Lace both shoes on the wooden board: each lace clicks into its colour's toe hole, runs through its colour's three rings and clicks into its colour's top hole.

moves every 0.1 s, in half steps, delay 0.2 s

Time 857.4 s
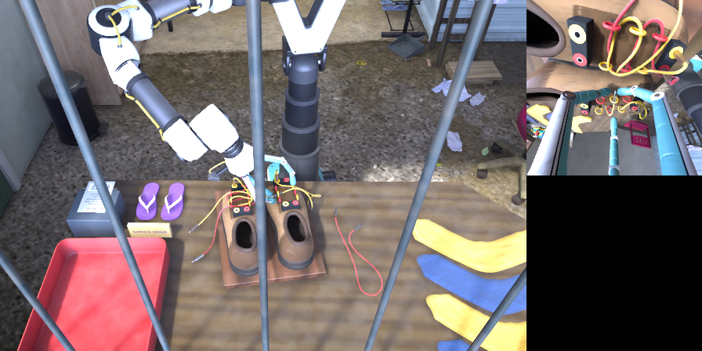C546 R503729456546589506513486598039t500492701i508505700m448530700e408637509

Rt500507497i495496499
Rt500503496i493492498
Rt500497497i492489497
Rt500494497i492487495
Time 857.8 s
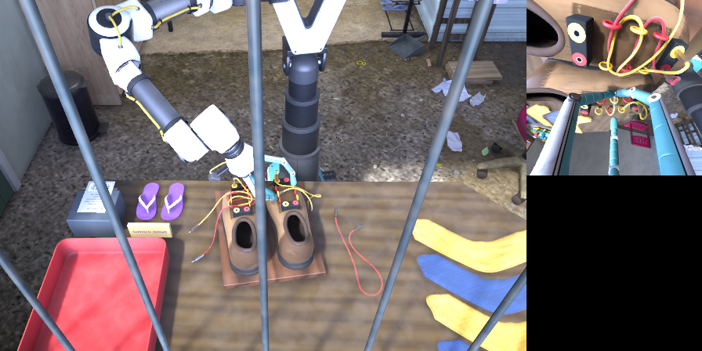C546 R503729456546589507513486598036t500495699i507506701m448530700e408637509

Rt500494499i492487494
Rt500497501i492491494
Rt500503503i492496495
Rt500506502i503509503
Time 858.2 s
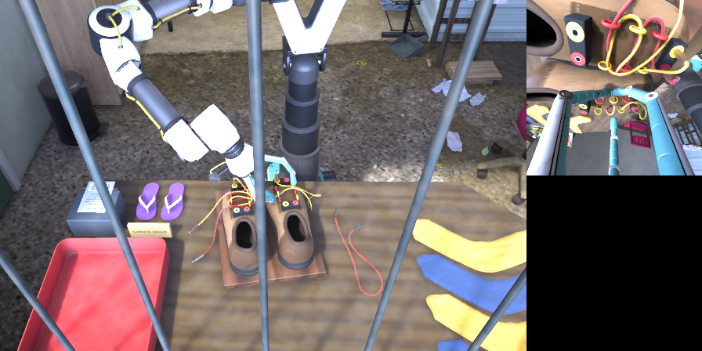C546 R503729456546589507513486598040t500486698i503495697m448530700e408637509

R503498503t500509501i503507503
Rt500511499
Rt500508499
Rt500501499
